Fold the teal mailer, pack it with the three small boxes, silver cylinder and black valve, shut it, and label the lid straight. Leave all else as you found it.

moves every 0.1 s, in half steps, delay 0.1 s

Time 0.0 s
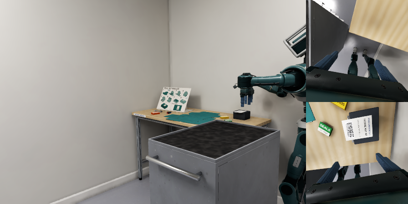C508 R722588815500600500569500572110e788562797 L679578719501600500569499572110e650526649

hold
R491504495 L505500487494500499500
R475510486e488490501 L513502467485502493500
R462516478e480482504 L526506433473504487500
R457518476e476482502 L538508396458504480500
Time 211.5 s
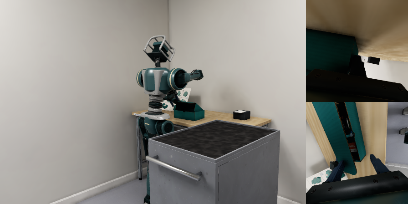C508 R557589857535587536438550439076e605519812 L593620895553547429580500560000e502568901

hold
R500500500
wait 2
R502492500489500509486
R504486498480498518472
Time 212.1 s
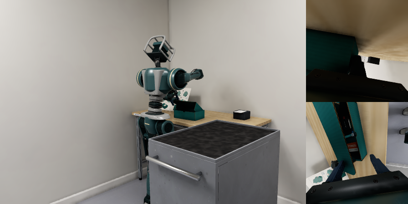C508 R557588857535587535438549439076e606518811 L593620895553547429580500560000e502568901

R508486501476498522500
R508492503478500520469
R511498507482500518500
R511502507485500516478
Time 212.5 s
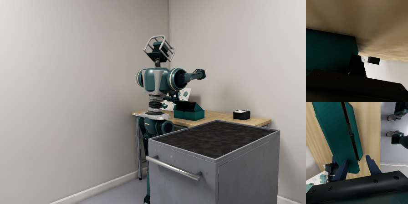C508 R559585857521596520433529432043e611519807 L593620895553547429580500560000e502568901

R509504507491500509500
R509502507498500500500
R511500511509500491500
R514498515518500482497
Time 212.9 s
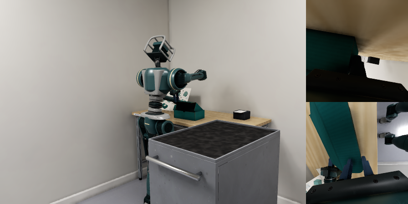C508 R560585858515598516432522430028e612520806 L594620895553547430580500560000e502568901

R516498517522500478500
R518498516522500478496
R518496518522500478500
R520496518524500478500
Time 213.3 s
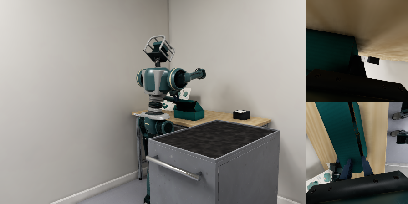C508 R563584861528592529436540435027e610517807 L594620895553547430580500560000e502568901

R520498520524500478500
R520500518522500478507
R516504517522500478500
R516508515522500478509
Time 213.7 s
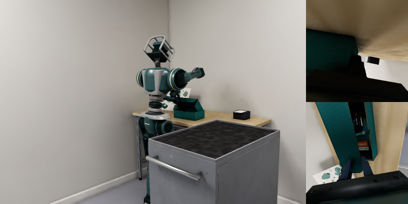C508 R567583865543579544445562444026e606515811 L594620895553547430580500560000e502568901

R513510513522500480500
R513510513522500480510
R513510513522500480500
R516510515522500478500
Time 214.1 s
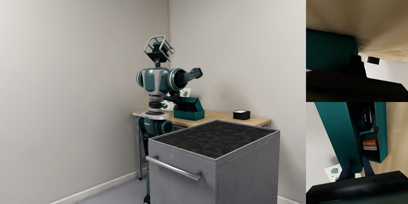C508 R569585867553566554454575453035e603516814 L594620895553547430580500560000e502568901

R516510515522500478500
R516510515520500482500
R511506511513500489500
hold
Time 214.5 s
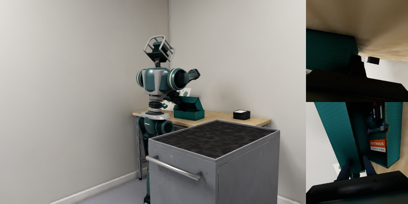C508 R571587870562547563467588466036e597519818 L594620895553547430580500560000e502568901

R502502502502500498491
hold
hold
hold
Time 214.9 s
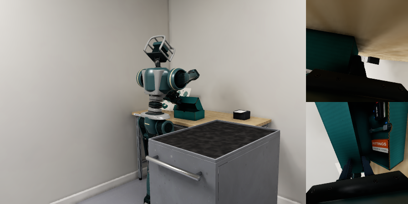C508 R572587870562545564469589467028e596519818 L594620895553547430580500560000e502568901

hold
R498514496494502505508
R491530491491502509515
R489536489491500511500
R489538487489500511519
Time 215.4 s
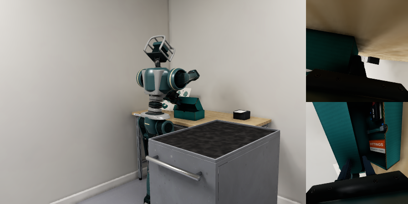C508 R571590869562549562466587465038e597521818 L594620895553547430580500560000e502568901

R484546483487500513500
R482556482483500516500
R484556483482500518500
R491550489484500518500
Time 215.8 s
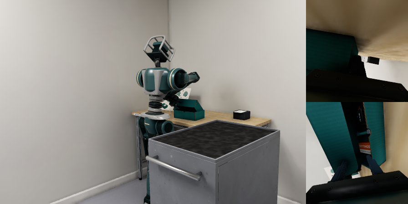C508 R566600864555561556457579456057e597527818 L594620895554547430580500561000e502568901

R498532496489500511500
hold
hold
hold
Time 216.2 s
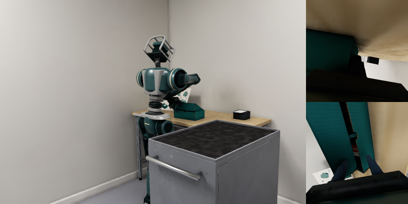C508 R565605863551568552453573451056e598529817 L594620896554547430579500561000e502568901

R502514502495502507497
R498526498489502511494
R498530498485500514500e511502493
R498524500487500513500
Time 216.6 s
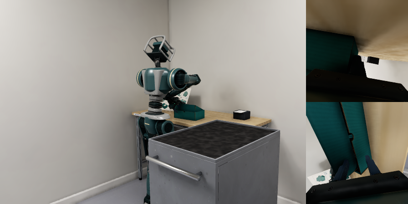C508 R564609862547575547448567447049e599530816 L594620896554547430580500561000e502568901

R500514502493500509500 L502500502
L509498511500500500500
L514488517
L514474517
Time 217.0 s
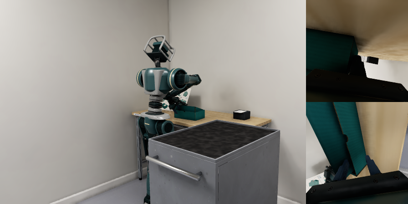C508 R563611861544578545445563444050e600531816 L595620897554547430579500561000e504567901

L511448513
R502500502 L507426507
L496418496
L486426483500498502500
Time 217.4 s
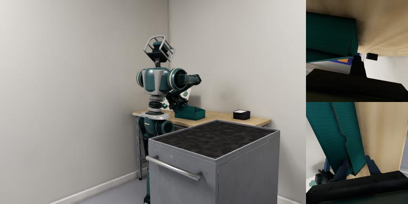C508 R564611862544578545445563445050e600531816 L597607899554547430579500561000e504563904

L479456472505486506500
L477486466507474507500
L472502465507468509500e415482516
L472502465507468507500
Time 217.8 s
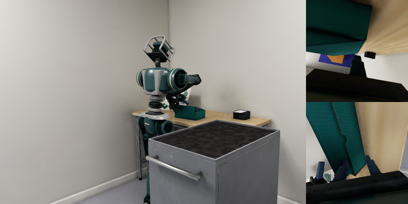C508 R564611862544578545445563445050e600531816 L593600894560552439571500571000e489560909

L462502458504480504500
L453504448
L457508454
L468510465500500500500
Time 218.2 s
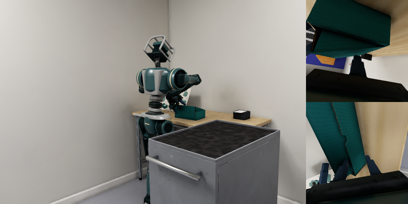C508 R564611862544578545445563445050e600530816 L584600884566555448562500579000e475556910

L478512476
L482516482500500502500
R498498498498500502500 L484518483
R493496495494500505500 L487520487500500504500
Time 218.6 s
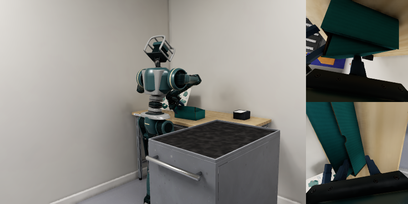C508 R563611861543579544445562444049e601531815 L580602880567554450561499580000e469555910

R491492491491500509500 L489520487500498504500
R489488487489500511500 L489516487
R486480485491500509500 L484516485
R489470487493500507500 L482518484
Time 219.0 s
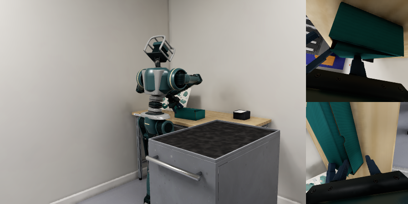C508 R561609859538584538441554440050e603529814 L577605877567555450560500580000e467555909

R500458484493500507500 L482522482
R512450479491500507500 L486520483
R522448476491502509500 L489516487
R526450477491500509500 L491514493
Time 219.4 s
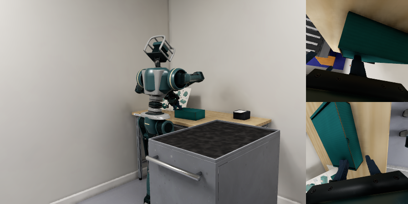C508 R562599854533588533438547437050e608522809 L574608873567555450560500580000e465556909

R526456479491500509500 L496514496
R522466484489500509500 L498514500
R515480492493500507500 L498514500500500504500
hold
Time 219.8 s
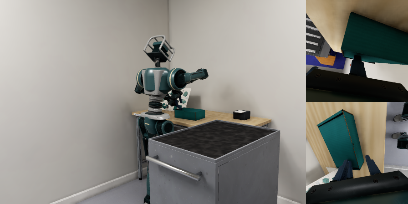C508 R567591851527592528436539434050e615517802 L574608873567554450560499580000e465556908

hold
hold
hold
hold
R502502504
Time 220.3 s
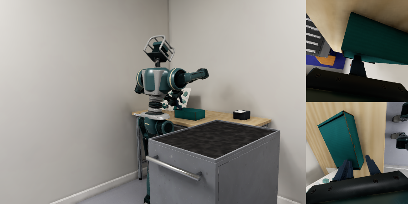C508 R567591851527592528435539434050e615517802 L573608873567555450560499580000e465556908

hold
hold
hold
L496498502
L493478507
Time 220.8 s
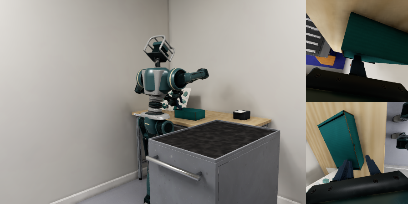C508 R567591851527592528435539434050e615518802 L573608873567555450560500580000e465556909

L482448520
L467428533
L461434536
L469450529
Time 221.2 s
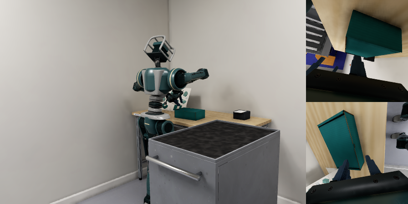C508 R567591851527592528435539434050e615517802 L567596879567556451559500580000e457548910

L483474516
hold
hold
hold
hold
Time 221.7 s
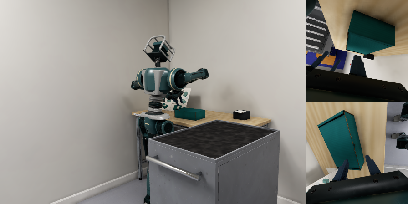C508 R567591851527592528435539434050e615517802 L565593881567556450560500580000e455545909

R520500494502500498485
R543500488504502496500 L500500500
R578500476507502493500 L500500500
R607500467509502491500
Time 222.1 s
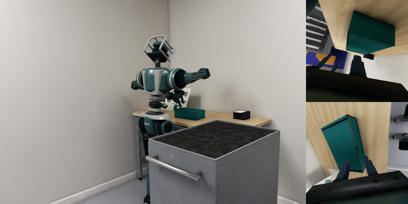C508 R573591850529591529436542435036e617517799 L565593881567556450560500580000e455545909

R625500461511502489500e558482394
R631500461511502487500e547484389
R631498461513502487500e540490379
R633498461513502487500e530496378
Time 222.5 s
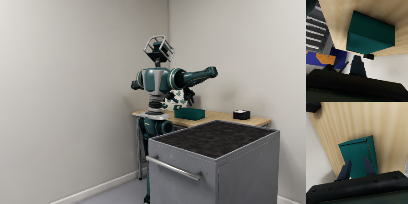C508 R603591840539584537440554441035e630514772 L565593881567556450560500580000e455546909

R633500461513502487500e519500384
R633502461513504487500
R631506461511502487500e503528387
R631510461511502487493e497540388
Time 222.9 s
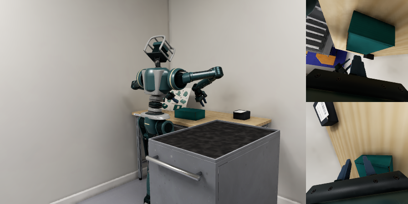C508 R628591833546578543444563447035e633514753 L565593881567556450560500580000e455545909

R631514461513502489500e488548403
R633514461513502487500
R633512463513502487500e483534433 Le498500500
R631512463513502487500
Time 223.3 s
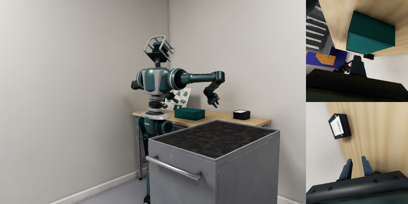C508 R660594823555568549450574454028e630524729 L565593881567556450560500580000e455545909

R627512461513504489500
R615510464513502489500
R588508475509502491500e495524490
R557506484505502493500
